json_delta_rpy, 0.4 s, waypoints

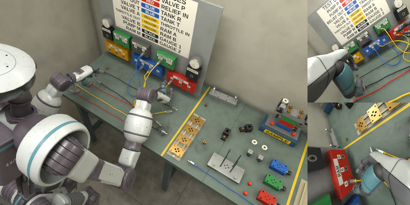R 800 -193 910, 92 32 -21, 0 -57 -82, 41, tips 21 26 153, 34 88 155, 9 88 154. L 569 198 945, 43 0 -90, -90 0 -43, 18, tips 24 -31 134, 25 -85 135, 9 -54 93. Base. Camera -68 -651 2067, 50 32 -80, 56 -83 2

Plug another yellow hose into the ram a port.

{"right": {"position": {"x": 0.8, "y": 1.1, "z": -1.1}, "grip": 0.32, "thumb": {"thumb_x": -0.5, "thumb_y": 2.3, "thumb_z": 0.1}, "index": {"index_x": 0.0, "index_y": -1.0, "index_z": -0.5}, "middle": {"middle_x": 0.0, "middle_y": -1.3, "middle_z": 0.5}}, "left": {"position": {"x": -0.1, "y": 0.0, "z": -0.1}, "grip": 0.16, "thumb": {"thumb_x": 0.1, "thumb_y": -0.1, "thumb_z": 0.0}, "index": {"index_x": 0.1, "index_y": 0.7, "index_z": -0.1}, "middle": {"middle_x": 0.0, "middle_y": -0.2, "middle_z": -0.4}}}
